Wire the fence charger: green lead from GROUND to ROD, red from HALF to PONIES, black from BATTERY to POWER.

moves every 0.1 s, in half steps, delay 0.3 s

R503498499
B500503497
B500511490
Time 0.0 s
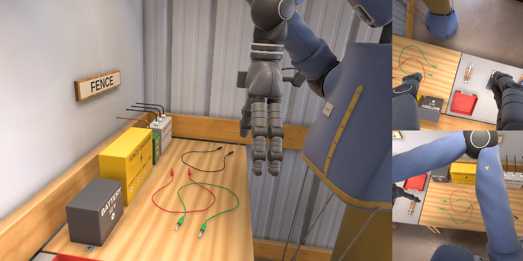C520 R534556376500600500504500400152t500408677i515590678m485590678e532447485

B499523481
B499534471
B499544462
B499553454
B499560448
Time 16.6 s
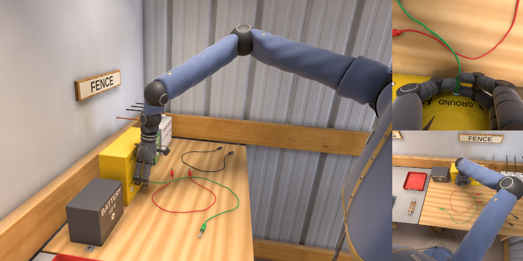C520 R456640470491600498492497400003t500485658i515510658m485512660e548503522

hold
hold
R501498498500500500500
hold
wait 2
R501496498500500500500
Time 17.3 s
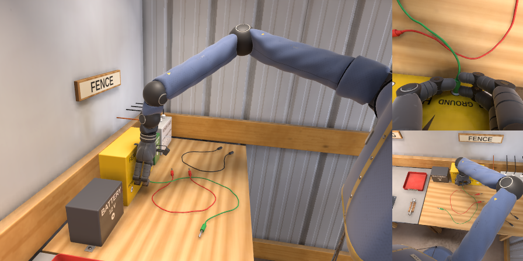C520 R456640471491600498492497400003t500485658i515510658m485512660e548503522

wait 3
Rm500478487
R501498498t500520486i500485491m500482489
R499498497501502498500t500508495i500497497m500494495
Rt500494501i500509501m500507499
Rt500489502i500513501m500511500
Rt500488502i500513502m500512501
Rt500493500i500507501m500511501
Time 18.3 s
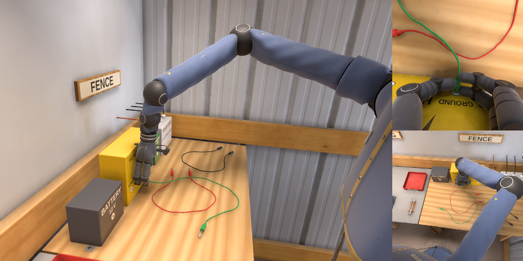C520 R456640471491600498492498400004t500485658i515511658m485513660e548503522

Rt500499499i500502501m500508501
hold
hold
hold
R502496497m500501501
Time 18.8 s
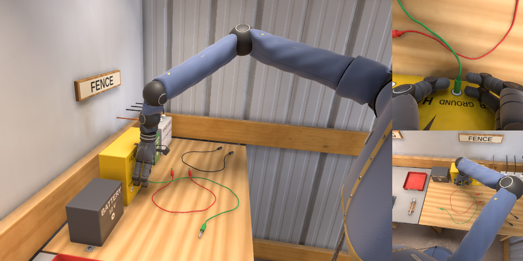C520 R456640471491600498491498400028t500474659i515524660m485526660e548503522

R505496496m500500501
Rm500499501
Rm500497500
R502498497
Rm500497499
Ri500499499
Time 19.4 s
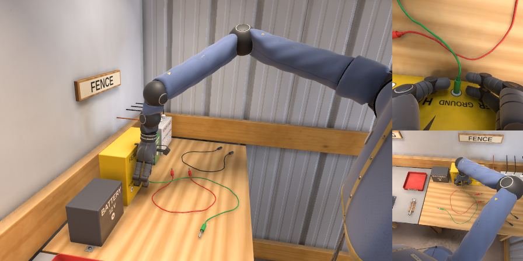C520 R457640471491600498491498400027t500475659i515524660m485526661e548503522

R504498498500502500500t500502499i500498499m500498499
R507498497499504497500t500508496i500493497m500493497
R511498495t500503499i500497499m500497499
R511498495501504498500t500508496i500492497m500492497
R508498496t500497503i500502502m500502502
Rt500496503i500503502
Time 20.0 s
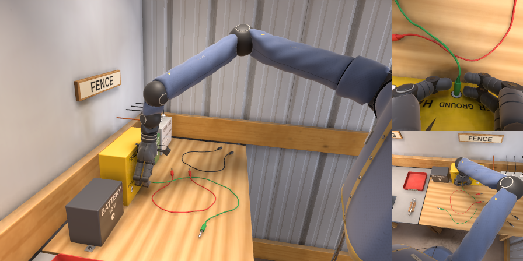C520 R458640470493600498489497401017t500480656i515519658m485520658e548503522

Rt500497503i500502502m500502502
Rt500505501i500496501m500496501
Rt500506500m500495500
Rt500505500i500495500m500495500
Rt500504500i500495500m500495500
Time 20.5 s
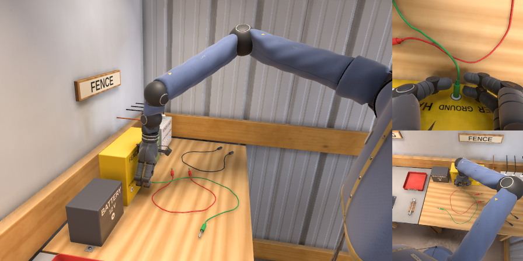C520 R459641470493600499488498401017t500480659i515519660m485519660e548503523

Rt500498500i500495500m500495500
Ri500495500m500500499
Ri500494499m500501499
Ri500494499
Ri500494500
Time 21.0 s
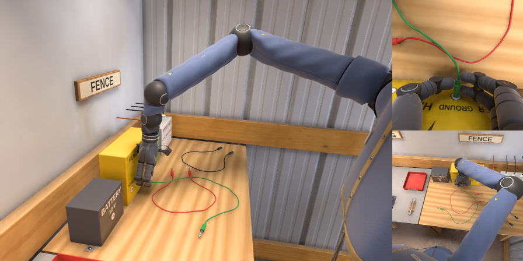C520 R459640470493600499488498401008t500482659i515512661m485514661e548503522

Ri500494499
Rt500506497i500495497m500496498
Rt500516491i500488492m500488494
Rt500523485i500482487m500482490
Rt500522486i500481487m500482490
Ri500481487m500481490
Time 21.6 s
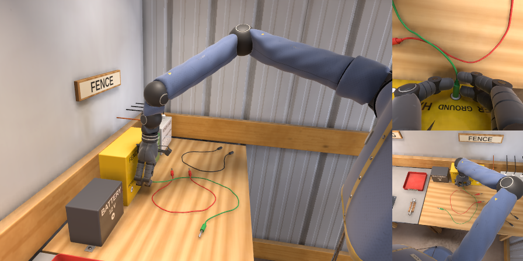C520 R459641470493600499488498401004t500484658i515508661m485514659e548503522

Rt500522485
Ri500481487m500480489
hold
Rt500522484
R498496496
R493496495
R491496496
R487496498
R484496499
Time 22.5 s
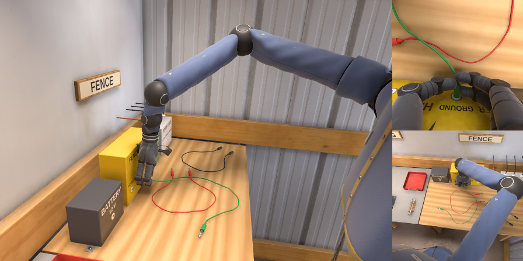C520 R459640470493600499488498401000t500487658i515504660m485513659e548503522

R479494498
R476494500
R473494501
R471494500
R498498496
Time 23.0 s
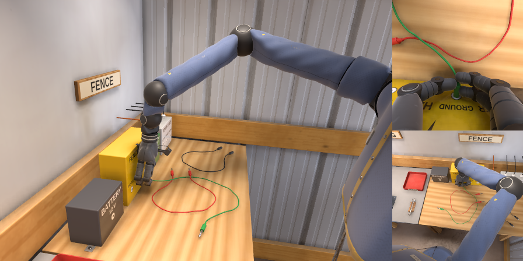C520 R458640470493600499488498401000t500487658i515505660m485513659e547504522

hold
hold
hold
hold
hold
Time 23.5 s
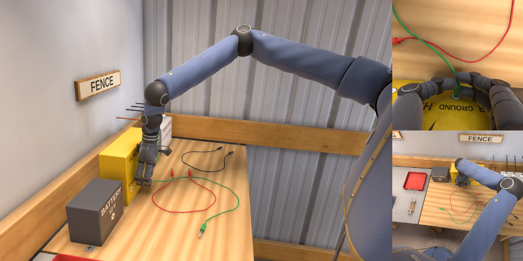C520 R458641470492600499488498401000t500487657i515504660m485513659e548504523

R495496497
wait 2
R496494495t500523484m500480489
R499494494t500516489i500489491m500486493
Rt500502496i500505497m500499498
R501494496t500491501i500517500m500509501
R505494496t500488502i500518500m500511501
R507496497t500489502i500515501m500511502
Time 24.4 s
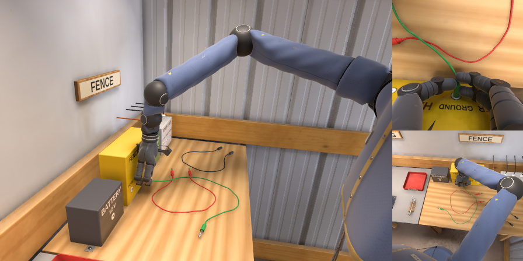C520 R459640470493600499488498401000t500486658i515505660m485513659e548504523

Rt500495500i500506500m500505500
Rt500499500i500501500m500501500
Rt500501500
Ri500499500
hold
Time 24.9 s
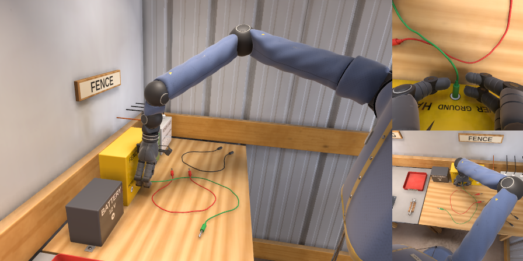C520 R459640470493600499488498401028t500474659i515525660m485524660e548504523

hold
R503496499
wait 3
R508480496
R516460494
R531440483500496500500
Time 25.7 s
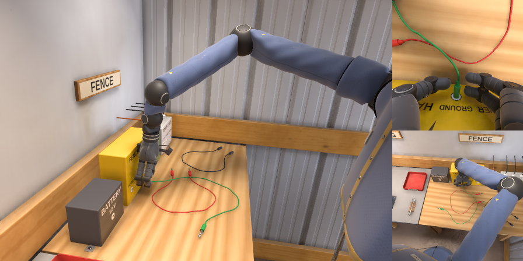C520 R459640470493600499488498401026t500475659i515524660m485524660e549503523

R548436465498490499500e523458509
R564450445498476499500e521458505
R575472433500462500500e514468500
R578490425501450498500e507478497
R574496427499444497500e502482494
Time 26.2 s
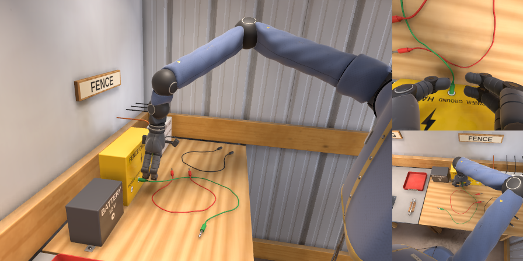C520 R469628464493600498496497400026t500475659i515524660m485524660e554494526

R574500427499440497500e498482489
R573498429498438499500
R572498430498438499500
R571498432501438498500
R570498429501438498500e485482473
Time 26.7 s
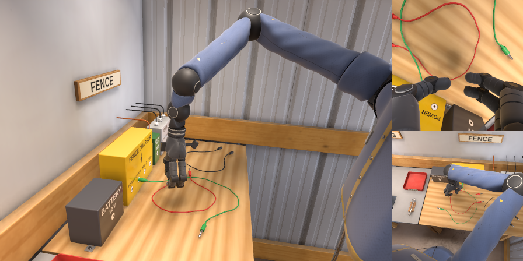C520 R489627446495600495545498411026t500475659i515524660m485524660e555487523

R571500428498440499500e484484470
R571514428498442499500e479496471
R567532434499446497500e468514466
R551556450499456497500e463532472
R531574468500466500500
